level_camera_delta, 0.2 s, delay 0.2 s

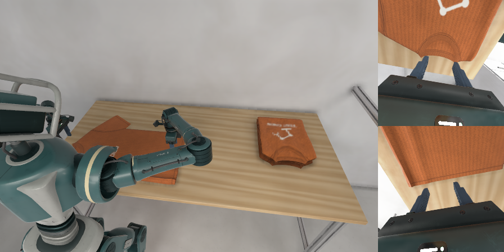R -108 819 759, 0 100 -1, 13 1 99, 60. L -719 819 840, 0 100 -2, -14 -2 -99, 60. Base. Camera 1751, -2 67 74, 100 4 0

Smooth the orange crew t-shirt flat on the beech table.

R506498550501500500500 L507498550501500500500 B500500500
